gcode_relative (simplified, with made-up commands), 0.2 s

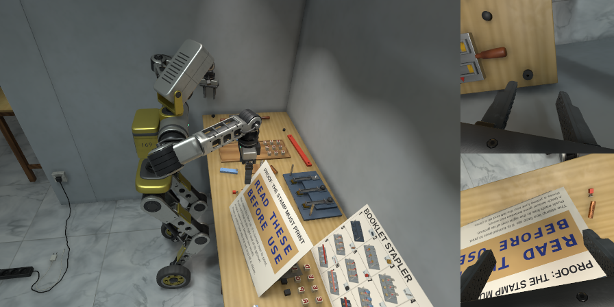R 317 -340 324, 0 0 -100, 0 100 0, 110. L 235 527 171, 0 0 -100, -95 33 0, 50. Base. Camera 154 -1091 1009, 11 77 -63, 99 -11 4

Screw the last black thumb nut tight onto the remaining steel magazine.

T2 G91 G1 X15.5 Y8.2 Z-38.6 A0.0 B-0.2 C9.6 S49.9
